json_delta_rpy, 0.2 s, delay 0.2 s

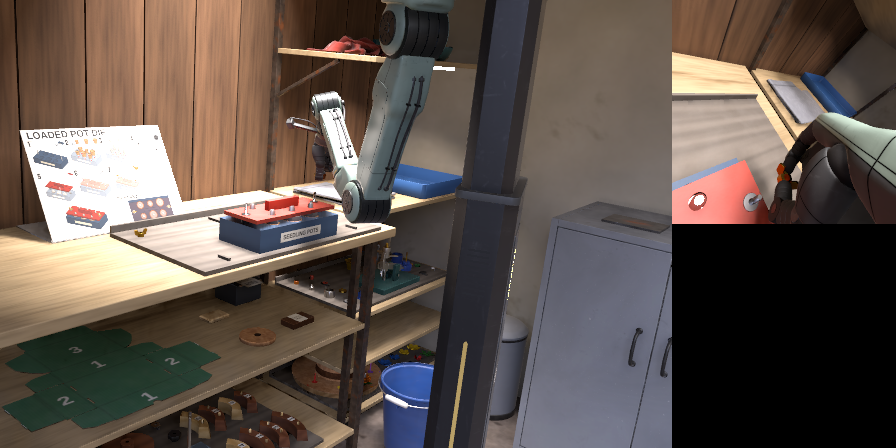R 404 -432 157, 0 -2 -100, 18 -98 2, 3, tips 22 40 128, 25 70 130, 8 54 76, -13 52 67. Base. Camera -223 1355 528, 29 -92 -25, -94 -32 8

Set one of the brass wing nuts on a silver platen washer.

{"arm": {"position": {"x": 1.3, "y": 2.1, "z": -8.1}, "grip": 0.00}}
